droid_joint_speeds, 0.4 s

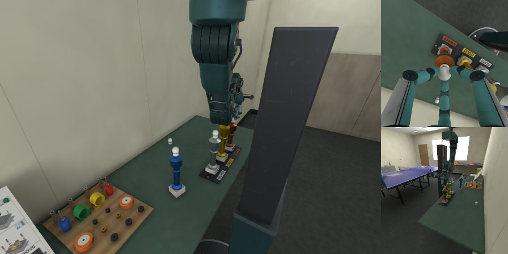R joints 79 29 88 -8 -77 -169, 166 -509 249, 0 -1 -100, 2 100 -1, 24, tips 0 -20 152, 17 10 152, -18 10 152. Torso joints 839. Base. Camera -135 461 697, 47 -75 -47, -85 -53 1

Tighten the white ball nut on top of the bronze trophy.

[-0.23, 0.26, -0.49, -1.15, -0.57, 1.91, 0.93, 0.000, 0.005, 0.002, -0.001, -0.001, 0.003, 0.007, -0.003, 0.001, 0.000, 0.000, 0.000, 0.000]
